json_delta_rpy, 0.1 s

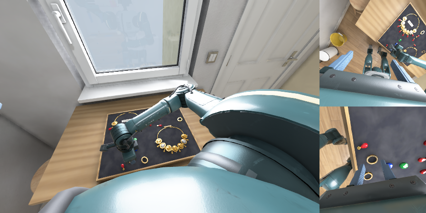R 343 -77 856, 1 0 -100, 97 -25 1, 46. L 389 150 1276, 0 0 -100, 0 -100 0, 110. Base. Head -39 44. Camera 93 -52 1403, 56 -46 -69, -63 -77 0

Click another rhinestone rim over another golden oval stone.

{"right": {"position": {"x": 0.6, "y": 2.3, "z": -5.9}, "rotation": {"roll": 0.0, "pitch": 0.0, "yaw": 0.5}}}
